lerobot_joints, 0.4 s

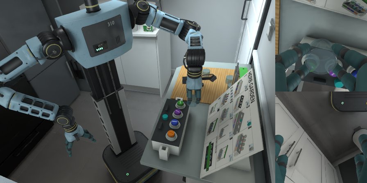R joints -10 84 -50 128 -141 53 149, 212 -319 -5, 0 0 -100, 0 100 0, 112, tips 19 -66 131, 19 66 131, -19 66 131, -19 -66 131. L joints 52 45 -60 102 -115 96 5, 468 206 152, 0 0 -100, 73 -68 -1, 30, tips 19 23 130, 19 -24 131, -19 -24 130, -19 24 131. Torso joints 903. Base. Camera 906 -324 761, -68 38 -62, 57 81 -14
{"right_j1.pos": -10.4, "right_j2.pos": 83.7, "right_j3.pos": -49.6, "right_j4.pos": 128.5, "right_j5.pos": -141.3, "right_j6.pos": 52.6, "right_j7.pos": 149.3, "right_grip.pos": 100, "right_thumb_x.pos": 18.6, "right_thumb_y.pos": -65.9, "right_thumb_z.pos": 131.2, "right_index_x.pos": 18.6, "right_index_y.pos": 65.7, "right_index_z.pos": 131.2, "right_middle_x.pos": -18.6, "right_middle_y.pos": 65.7, "right_middle_z.pos": 131.2, "right_ring_x.pos": -18.6, "right_ring_y.pos": -65.7, "right_ring_z.pos": 131.2, "left_j1.pos": 51.9, "left_j2.pos": 45.3, "left_j3.pos": -59.8, "left_j4.pos": 101.6, "left_j5.pos": -115.2, "left_j6.pos": 96.3, "left_j7.pos": 5.1, "left_grip.pos": 27, "left_thumb_x.pos": 18.6, "left_thumb_y.pos": 22.8, "left_thumb_z.pos": 130.2, "left_index_x.pos": 18.6, "left_index_y.pos": -23.6, "left_index_z.pos": 130.7, "left_middle_x.pos": -18.6, "left_middle_y.pos": -23.7, "left_middle_z.pos": 130.5, "left_ring_x.pos": -18.6, "left_ring_y.pos": 24.3, "left_ring_z.pos": 130.8, "t1.pos": 903.5, "forward.pos": 0.0, "left.pos": 0.0, "turn_left.pos": 0.0}

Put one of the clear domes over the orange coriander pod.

{"right_j1.pos": -10.5, "right_j2.pos": 83.8, "right_j3.pos": -49.6, "right_j4.pos": 128.5, "right_j5.pos": -141.3, "right_j6.pos": 52.4, "right_j7.pos": 149.3, "right_grip.pos": 100, "right_thumb_x.pos": 18.6, "right_thumb_y.pos": -65.8, "right_thumb_z.pos": 131.2, "right_index_x.pos": 18.6, "right_index_y.pos": 65.7, "right_index_z.pos": 131.2, "right_middle_x.pos": -18.6, "right_middle_y.pos": 65.7, "right_middle_z.pos": 131.2, "right_ring_x.pos": -18.6, "right_ring_y.pos": -65.7, "right_ring_z.pos": 131.2, "left_j1.pos": 59.5, "left_j2.pos": 24.7, "left_j3.pos": -64.5, "left_j4.pos": 87.8, "left_j5.pos": -118.5, "left_j6.pos": 99.3, "left_j7.pos": 8.2, "left_grip.pos": 14, "left_thumb_x.pos": 18.5, "left_thumb_y.pos": 15.1, "left_thumb_z.pos": 128.1, "left_index_x.pos": 18.6, "left_index_y.pos": -9.0, "left_index_z.pos": 126.0, "left_middle_x.pos": -18.6, "left_middle_y.pos": -10.4, "left_middle_z.pos": 126.6, "left_ring_x.pos": -18.6, "left_ring_y.pos": 8.6, "left_ring_z.pos": 126.0, "t1.pos": 903.5, "forward.pos": 0.0, "left.pos": 0.0, "turn_left.pos": 0.0}
